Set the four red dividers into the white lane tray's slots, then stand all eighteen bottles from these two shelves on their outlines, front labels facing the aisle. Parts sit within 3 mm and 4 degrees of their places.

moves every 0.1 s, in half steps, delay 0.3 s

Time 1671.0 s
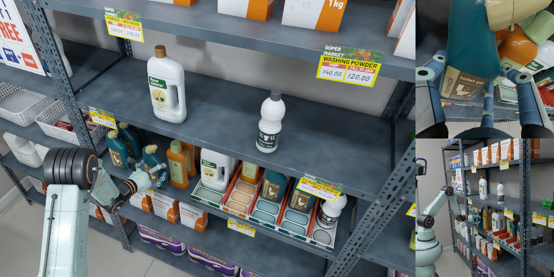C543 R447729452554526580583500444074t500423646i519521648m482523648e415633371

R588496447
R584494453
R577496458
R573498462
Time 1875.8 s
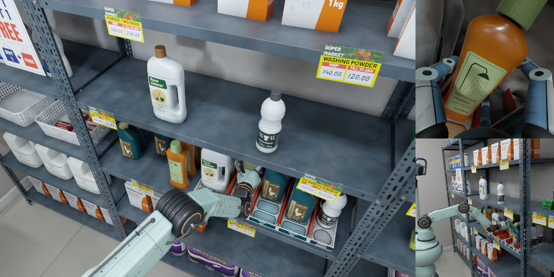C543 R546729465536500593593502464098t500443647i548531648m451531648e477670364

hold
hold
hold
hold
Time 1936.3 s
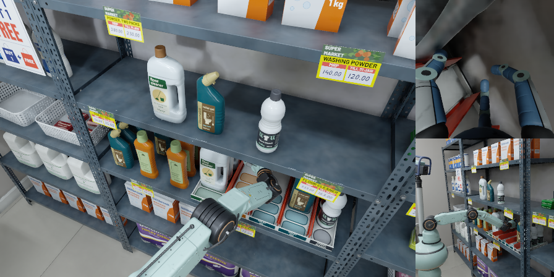C543 R553734483501517598590457506065t500420647i519511647m482510646e500684366

Rt500487495
R494500501t500487495
Rt500488495
Rt500488494
Rt500491495
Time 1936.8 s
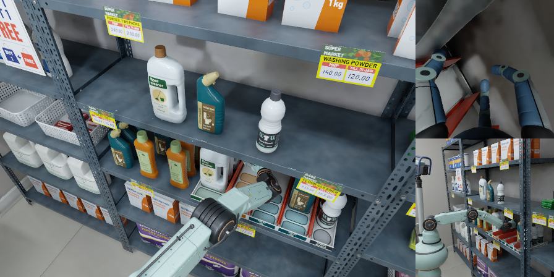C543 R554734483501517599590457506066t500419646i519511647m482510646e499683366

R496504502t500494496
R500504500t500498498
R504502500t500503501
R506500499t500508504
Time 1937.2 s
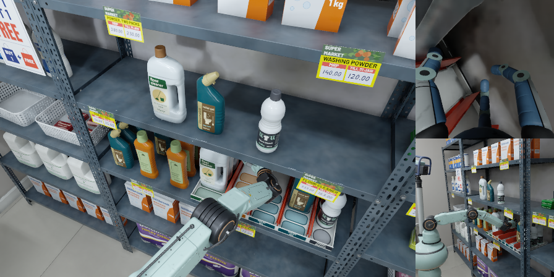C543 R553734483501517598590457507070t500412644i519511647m482510646e500683366

Rt500509504
R502500498
hold
hold
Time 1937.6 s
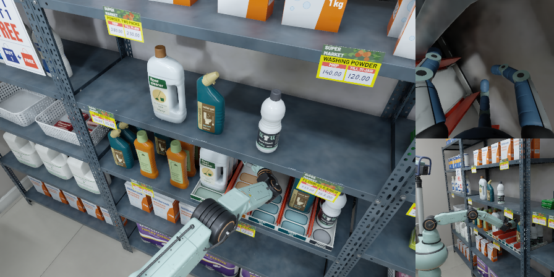C543 R554734483501517598590457507069t500414644i519511647m482510646e500684366

hold
hold
hold
R495498491500496500500
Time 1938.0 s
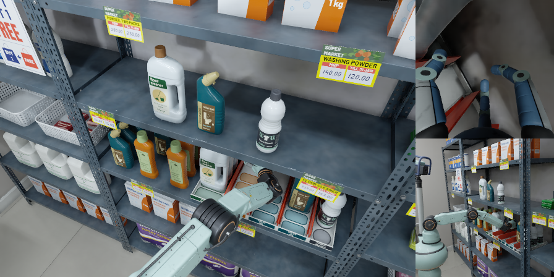C543 R554734483501517598590457506065t500420646i519511647m482510646e500684366

R490496483500492502500
R490496481498490502500
R492498485498490500500
R495498491
hold
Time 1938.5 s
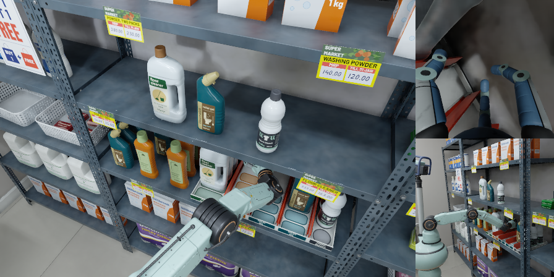C543 R553734481498517598590458509065t500420646i519511647m482510646e500682365

hold
hold
Rt500489496
Rt500486494
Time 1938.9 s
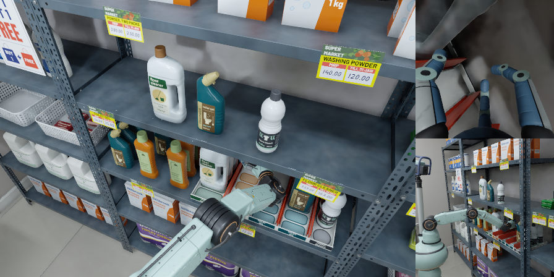C543 R552733479494518598590458513065t500420646i519511647m482510646e501681364

Rt500487494
Rt500489495
Rt500492496
hold
hold
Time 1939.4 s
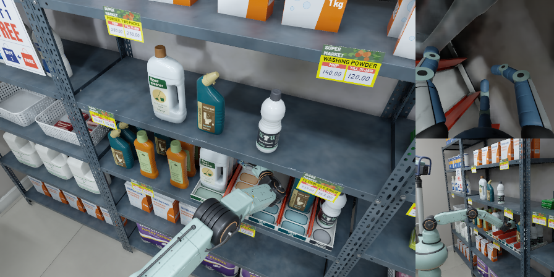C543 R552733479494518598590458513073t500408641i519511647m482510646e501681364

Rt500499499
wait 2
R491500507
R482502514
R480502518
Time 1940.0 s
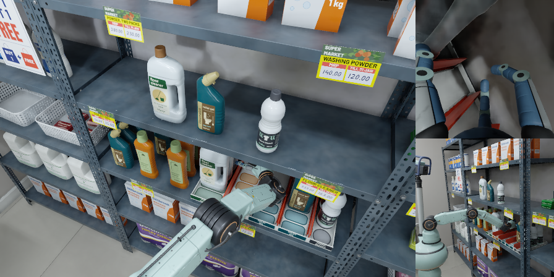C543 R552733479494518598590458513079t500399637i519511647m482510646e501681364

R480502518
R480500518t500499499
R482500516t500497498
R489502511
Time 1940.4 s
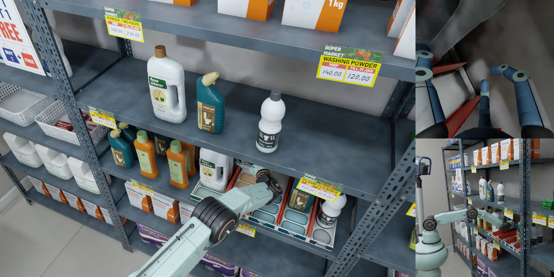C543 R549734482494518598590458513079t500399637i519511647m482510646e500681365

Rt500499499
Rt500503502
hold
hold
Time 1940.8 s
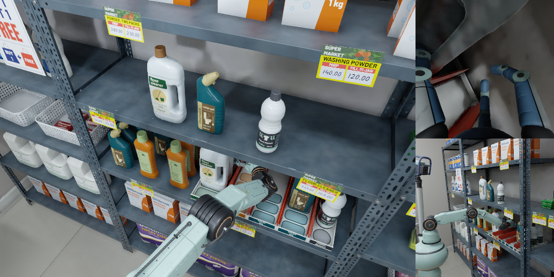C543 R545734485494518598590458513081t500396634i519511647m482510646e498681367

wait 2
R504500500
R508500503
R508500505t500499499
R508500505t500498499
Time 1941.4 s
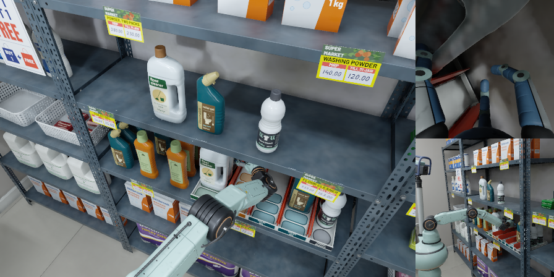C543 R545734485494518598590458513080t500398636i519511647m482510646e498681367

R508500503t500502502
R506500503t500507505
R504500502t500510507
R504500502t500508505
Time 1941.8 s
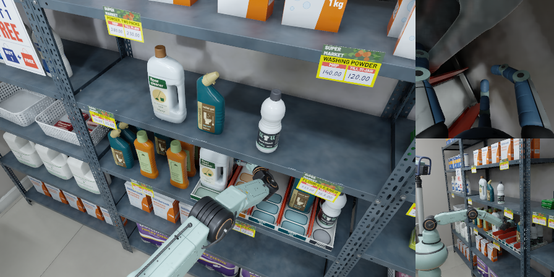C543 R546734486494518598590458514082t500394633i519511647m482510646e498683367

R504500502t500503503
R504500502t500500501
Rt500499499
R502500502t500496496
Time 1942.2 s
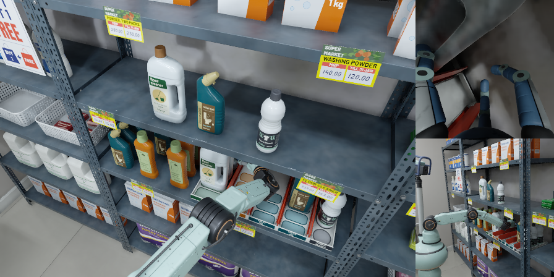C543 R547734486494518598590458513078t500401638i519511647m482510646e498684367

Rt500491492
Rt500494495
R496500496t500500501
R491500493t500505504
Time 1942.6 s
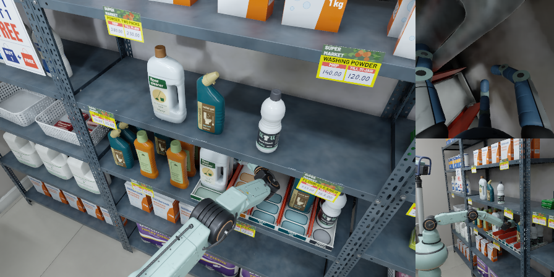C543 R548734486494518598590458513080t500398636i519511647m482510646e499685367

R487500493t500506504
R487500494t500505503
Rt500501501
hold
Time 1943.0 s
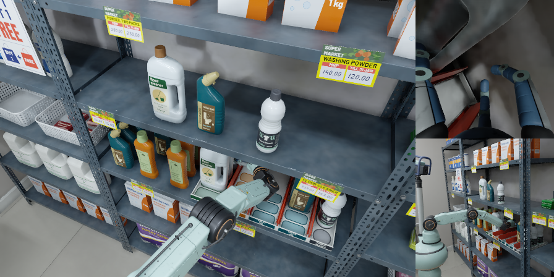C543 R547734485494518598590458513081t500397635i519511647m482510646e498684367

R500500500
hold
hold
hold
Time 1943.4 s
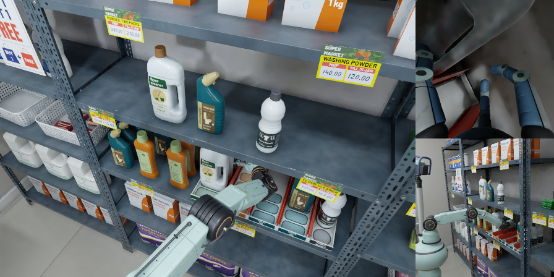C543 R545734485494518598590458513079t500399637i519511647m482510646e498681367

hold
R509498491
R520496480
R525494477
R524496479
R522496478
R520496480
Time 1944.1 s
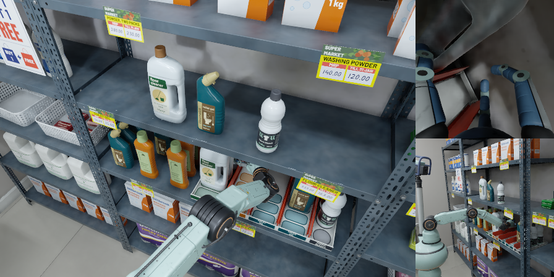C543 R547733483494518598590458513079t500399637i519511647m482510646e499680366

R511496489
hold
R500500500
hold
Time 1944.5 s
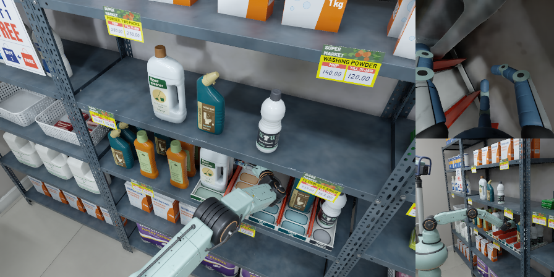C543 R552732478494518598590458513079t500399637i519511647m482510646e501680363

hold
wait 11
R492502481502502504500
R486502460501504510500
R482500448501506512500
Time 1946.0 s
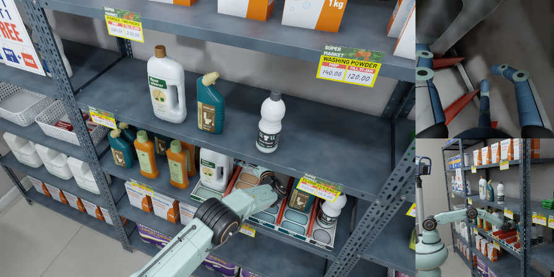C543 R553732478494518598590458513079t500399637i519511647m482510646e502680363

R478502441500506514500
R477502437502506516500
R477502435502506516500
R477504437500506516500
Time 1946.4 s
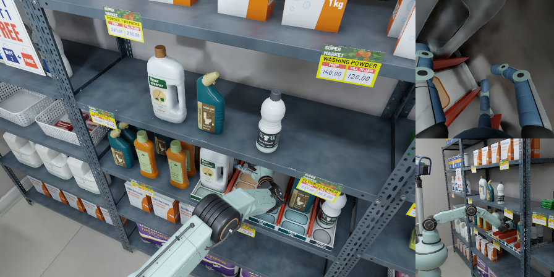C543 R550733470496517598592463510079t500399637i519511647m482510646e501671361

R478502439500504516500
R475502435502506516500
R471504430504508517500
R468504428504510519500
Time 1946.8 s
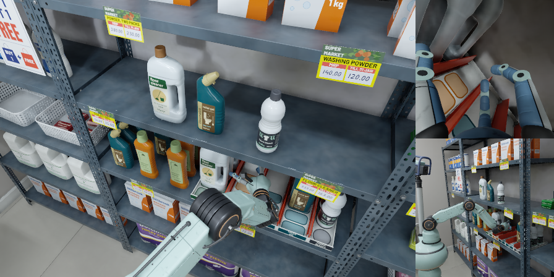C543 R544733456499515599597475505079t500399637i519511647m482510646e500660357

R463504430504512519500
R459502437506514517500
R451504448506516515500
R445504474505516511500
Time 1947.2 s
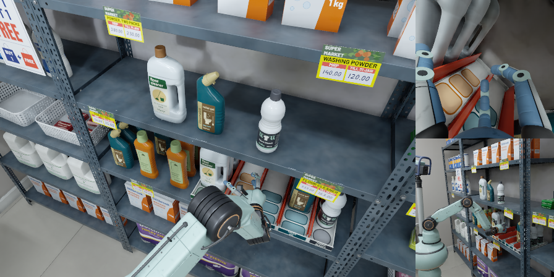C543 R538734441503513599599488498079t500399637i519511647m482510646e500652352

R440504497506514505500
R447504510506512501500
R460504512504510500500
R479502508502506500500
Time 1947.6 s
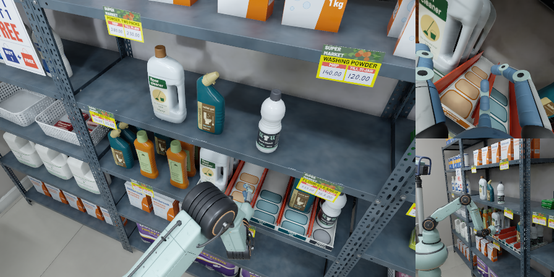C543 R528734430514510599599499486079t500399637i519511647m482510646e496646352

hold
R500500500
hold
hold
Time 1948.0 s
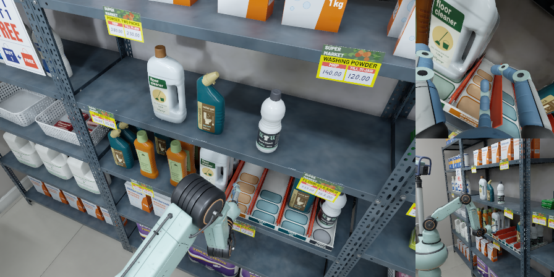C543 R519735432521507597598500479079t500399637i519511647m482510646e490647358

hold
hold
R523498494498494498500
R547498491495488493500
R565496493493486491500
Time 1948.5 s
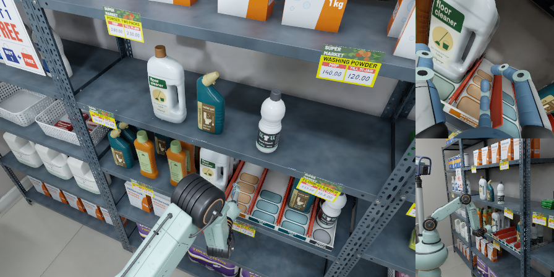C543 R519735432521507598598500479079t500399637i519511647m482510646e490647358

R570494502493484487500
R565494527492482483500
R554496554492484483500
R545496567494486483500
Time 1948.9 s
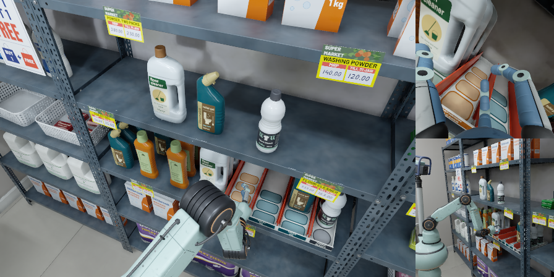C543 R530734431513509599599494487079t500399637i519511647m482510646e496647353

R539496571496488481500
R535496570498490484500
R529498570497492488500
R523500567497494490500
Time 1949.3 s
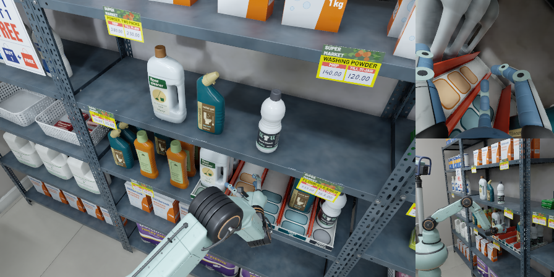C543 R541733443502514599598480500079t500399637i519511647m482510646e500652352

R521500563499496490500
R522500561499498490500
R519502562499498492500
R521502563499496492500
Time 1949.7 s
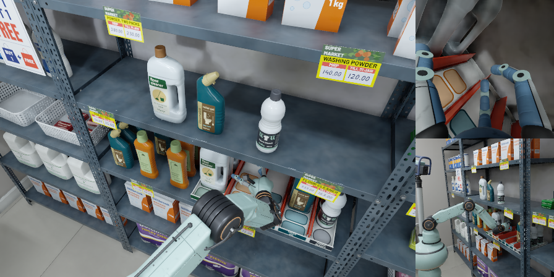C543 R548733457498516599595471507079t500399637i519511647m482510646e502661356

R522500561499496492500
R521500563499496492500
R519502562501496492500
R516502554501496494500
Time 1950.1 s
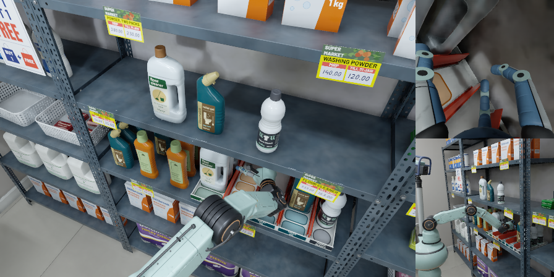C543 R553733471496517598593464510079t500399637i519511647m482510646e502672360

R514500542501498494500
R506500523
hold
hold
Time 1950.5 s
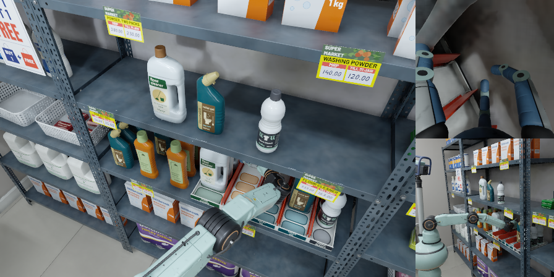C543 R558733483494518598590459513079t500399637i519511647m482510646e503692364

hold
hold
hold
hold
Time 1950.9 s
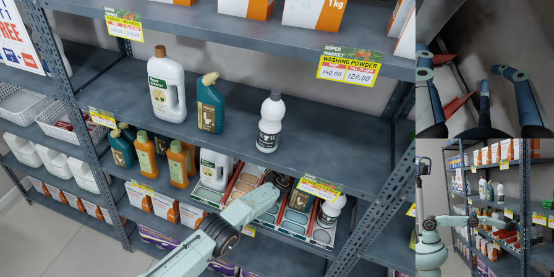C543 R558733485494518598590458513079t500399637i519511647m482510646e502700364

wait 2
R500500502
R498500502
R496500502
R496500504
hold
R498500502
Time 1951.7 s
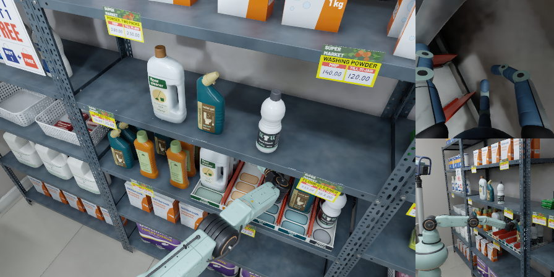C543 R558733485494518598590458513079t500399637i519511647m482510646e502700364

hold
hold
R498500502
hold
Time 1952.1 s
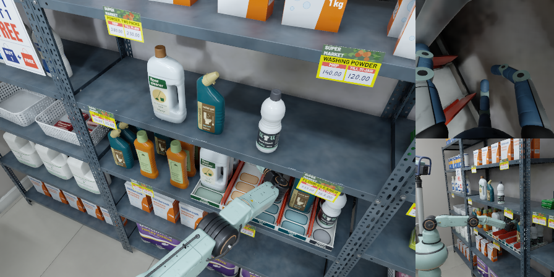C543 R557733486494518598590458513079t500399637i519511647m482510646e502700364

Rt500499499
R500500500t500495496
Rt500492494
hold
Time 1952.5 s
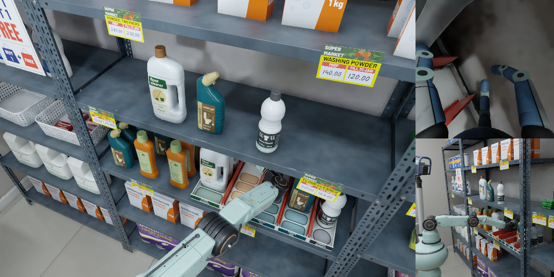C543 R557733486494518598590458513079t500399637i519511647m482510646e502699364

Rt500501500
Rt500507505
Rt500508505
R504500500t500504503
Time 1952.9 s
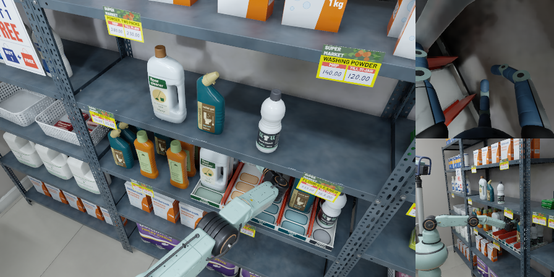C543 R557733486494518598590458513084t500392631i519511647m482510646e502699364

R508500501
R510500499
R508500499e499554492
R504500498e497552492
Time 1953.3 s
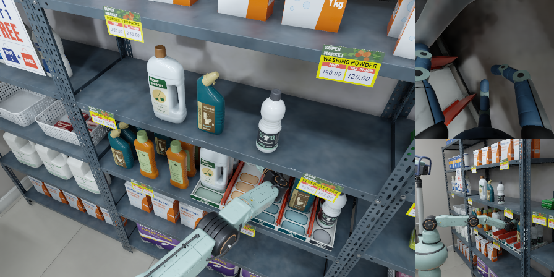C543 R557733486494518598590458513079t500399636i519511647m482510646e502700364

Re498526496
hold
hold
hold
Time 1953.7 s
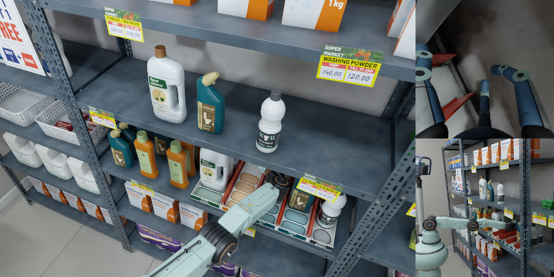C543 R559733486494518598590458513079t500399637i519511647m482510646e502710363

hold
R501498494500500496500t500511506i517510502m482510502e507434507
R496496481501500494500t500531510i542524500m457525500e509374509
R493492473499500492500t500523509i544525500m455526500
